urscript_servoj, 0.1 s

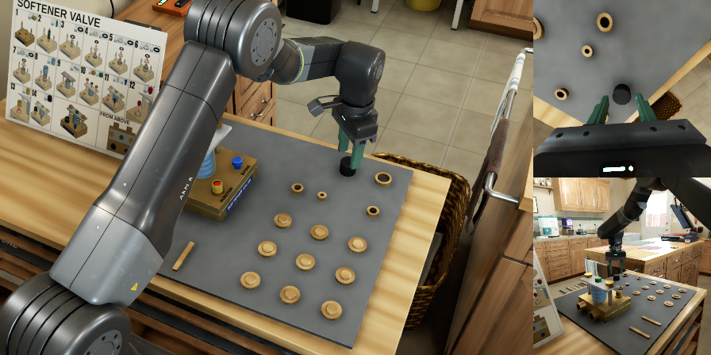R joints 6 66 50 0 65 37, 725 -140 889, 0 0 -100, 69 73 0, 48. Torso joints 508. Base. Camera -120 -365 1677, 63 32 -71, 44 -90 -1
servoj([0.1111, 1.1436, 0.8666, -0.0008, 1.1344, 0.6448])
rq_move(145)
set_torso([0.508])
set_base([0.000, 0.000, 0.0000])

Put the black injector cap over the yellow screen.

servoj([0.1122, 1.1636, 0.8681, -0.0008, 1.1129, 0.6438])
